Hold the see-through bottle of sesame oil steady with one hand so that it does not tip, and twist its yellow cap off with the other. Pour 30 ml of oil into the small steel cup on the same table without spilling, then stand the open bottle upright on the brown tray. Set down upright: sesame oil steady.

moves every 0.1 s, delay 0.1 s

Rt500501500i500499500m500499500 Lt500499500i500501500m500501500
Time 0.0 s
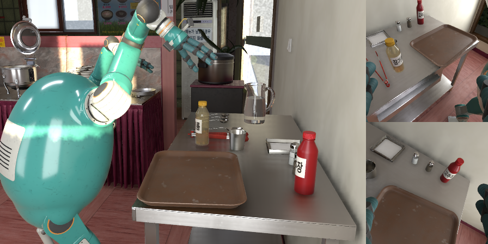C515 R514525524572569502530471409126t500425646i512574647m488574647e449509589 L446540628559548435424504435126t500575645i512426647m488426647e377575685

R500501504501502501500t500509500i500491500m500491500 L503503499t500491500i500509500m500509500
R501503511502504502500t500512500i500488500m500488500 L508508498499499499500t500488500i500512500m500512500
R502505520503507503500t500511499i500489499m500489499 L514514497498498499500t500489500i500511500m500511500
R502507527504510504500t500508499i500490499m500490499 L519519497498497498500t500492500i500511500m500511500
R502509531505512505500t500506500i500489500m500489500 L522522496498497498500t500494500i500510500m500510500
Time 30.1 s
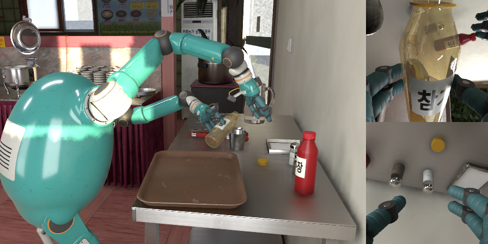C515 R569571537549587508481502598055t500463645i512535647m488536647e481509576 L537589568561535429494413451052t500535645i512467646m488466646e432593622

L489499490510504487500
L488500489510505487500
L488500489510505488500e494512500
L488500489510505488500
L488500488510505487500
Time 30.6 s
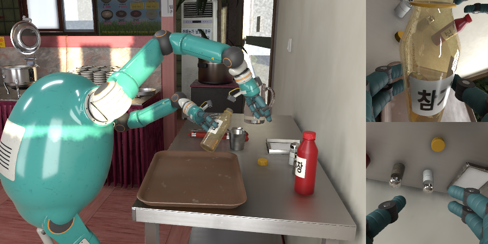C515 R569571537549587508481502598055t500463645i512535647m488536647e481509576 L531589563564535431471428437052t500535645i512467646m488466646e429599623

L487500489510504487500
L487500488510504487500
L487501487511505487500
L486501487511505487500
L485501487510505488500
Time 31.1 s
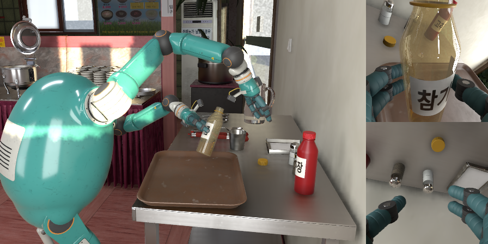C515 R569571537549587508481502598055t500463645i512535647m488536647e481509576 L524590556567532433450453427052t500535645i512467646m488466646e425604625

L485502486510505488500
L484502485510505487500e493509500
L482503484510505487500
L482503483509505488500
L483503483508504489500
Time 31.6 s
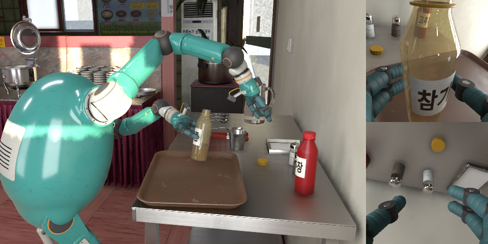C515 R569571537549587508481502598055t500463645i512535647m488536647e481509576 L516591549568530433436479426052t500535645i512467646m488466646e422608626

L483504484506504491500
L485504485505503493500
L489503489504502495500
L493501493502502497500
L497500497
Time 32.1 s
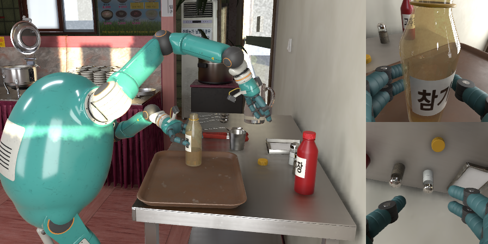C515 R569571537549587508481502598055t500463645i512535647m488536647e481509576 L507593540569527432430499428052t500535645i512467646m488466646e419611626

hold
hold
hold
L500501500
L500503500
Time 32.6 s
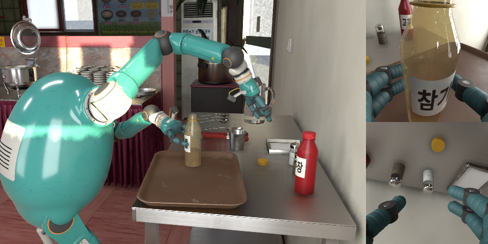C515 R569571537549587508481502598055t500463645i512535647m488536647e481509576 L507593540568526432430499429052t500535645i512467646m488466646e419611626

L500505501
L500505501
L499505500
L499506500
L500499500
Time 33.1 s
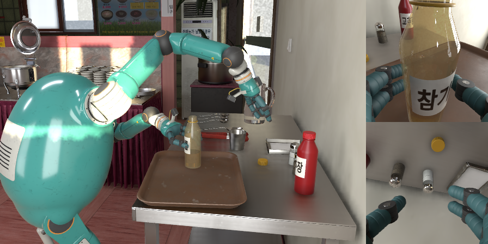C515 R569571537549587508481502598055t500463645i512535647m488536647e481509576 L507595540569526432430499429052t500535645i512467646m488466646e418612626

hold
hold
hold
hold
hold
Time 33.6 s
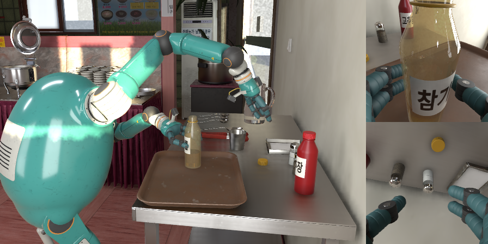C515 R569571537549587508481502598055t500463645i512535647m488536647e481509576 L507594540568526432430499429052t500535645i512467646m488466646e418612626

L500500500t500484497i500513498m500513498
Lt500499500i500501500m500501500
Lt500501500i500499500m500499500
Lt500502500i500498500m500498500
Lt500503500i500497500m500497500
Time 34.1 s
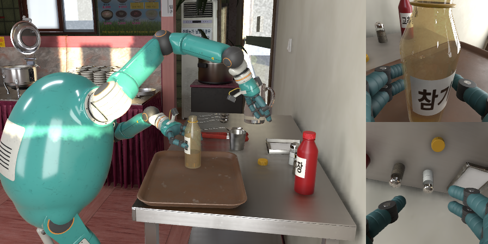C515 R569571537549587508481502598055t500463645i512535647m488536647e481509576 L507594540568526432430499429056t500538645i512465646m488465646e418612626

Lt500506500i500493500m500493500
Li500493500
Li500495500
hold
hold
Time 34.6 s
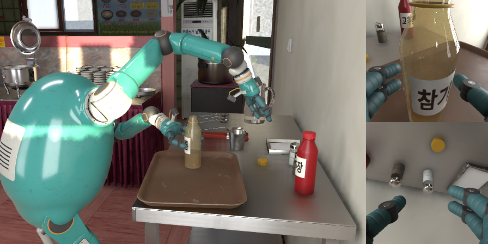C515 R569571537549587508481502598055t500463645i512535647m488536647e481509576 L507594540568526432430499429068t500543645i512458647m488458646e418612626

L498500502t500507500i500493500m500493500
L494500505t500515500i500484500m500484500
L489499511t500514500
L484498517
L479495522
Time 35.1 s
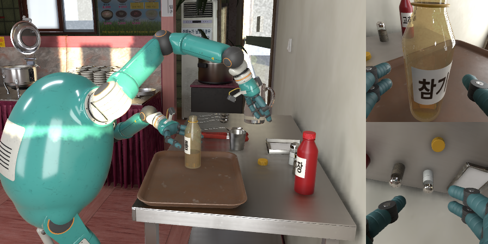C515 R569571537549587508481502598055t500463645i512535647m488536647e481509576 L503594543569526432430499429096t500557646i512444647m488444647e416613628

L474492526
L474489526
L478485522
L485483515
L493485508e501497504
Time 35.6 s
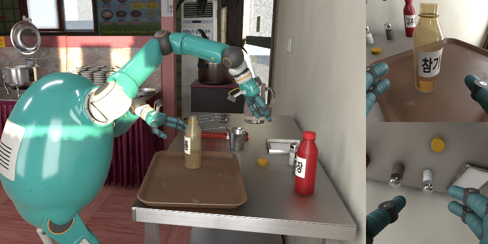C515 R569571537549587508481502598055t500463645i512535647m488536647e481509576 L490588556569526432430500429100t500559645i512442647m488442647e408615640

L497489502e503498499
L499495500e502498499
Le501499500
hold
hold
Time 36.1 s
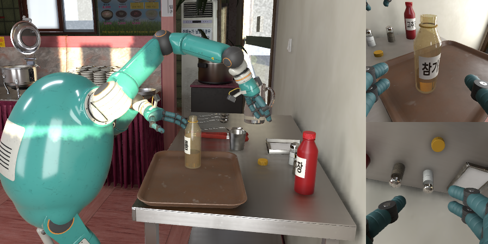C515 R569571537549587508481502598055t500463645i512535647m488536647e481509576 L489585557569526432430500429100t500559645i512442647m488442647e409614641

hold
hold
hold
hold
hold
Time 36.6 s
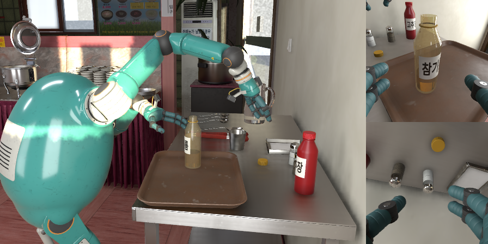C515 R569571537549587508481502598055t500463645i512535647m488536647e481509576 L489585557569526432430500429100t500559645i512442647m488442647e409614642

hold
hold
hold
hold
hold
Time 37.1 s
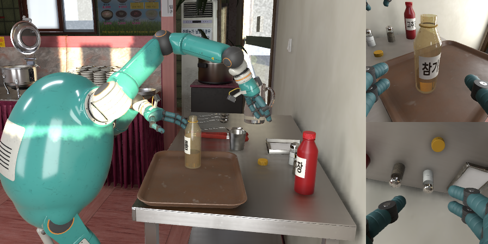C515 R569571537549587508481502598055t500463645i512535647m488536647e481509576 L489585557569526432430500429100t500559645i512442647m488442647e409614641

hold
hold
hold
hold
hold
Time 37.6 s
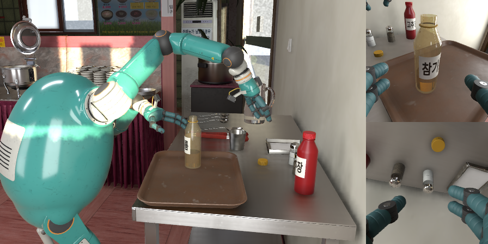C515 R569571537549587508481502598055t500463645i512535647m488536647e481509576 L489585557569526432430500429100t500559645i512442647m488442647e409614641

done
